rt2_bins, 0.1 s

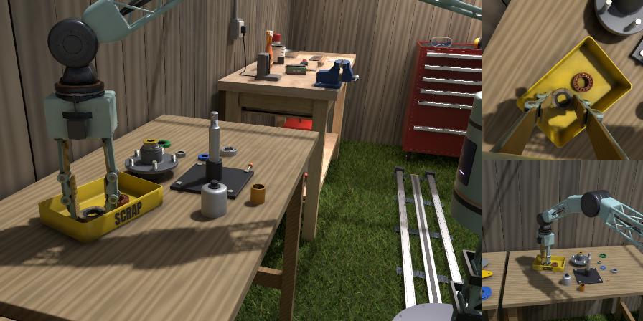R 946 528 30, 0 0 -100, -92 -39 0, 58. Base. Camera 423 1234 460, 25 -90 -36, -96 -28 3

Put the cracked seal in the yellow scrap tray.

0 128 128 128 128 128 128 156 128 128 128
